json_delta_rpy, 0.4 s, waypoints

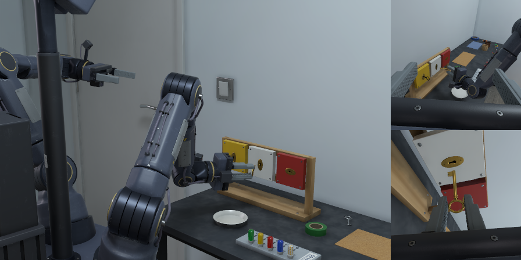R 579 -93 147, 91 -40 -10, 3 -18 98, 23. L 360 262 432, 48 -87 -13, -87 -49 1, 110. Camera -570 -1083 654, 66 71 -24, 73 -68 0

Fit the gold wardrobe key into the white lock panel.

{"right": {"position": {"x": 7.9, "y": -2.3, "z": 1.9}, "rotation": {"roll": -1.8, "pitch": -0.8, "yaw": 0.4}, "grip": 0.00}, "left": {"position": {"x": 0.0, "y": -0.2, "z": 0.1}, "rotation": {"roll": 0.1, "pitch": -0.1, "yaw": 0.0}}}
